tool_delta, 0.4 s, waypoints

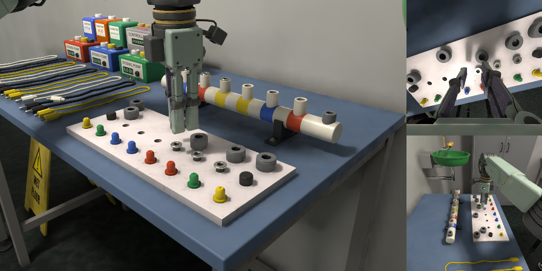R -43 233 562, 0 100 1, 47 0 -89, 30. Base. Camera 1099, -1 43 90, 100 2 0

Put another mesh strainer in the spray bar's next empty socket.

R487509505499500504500 B500500500
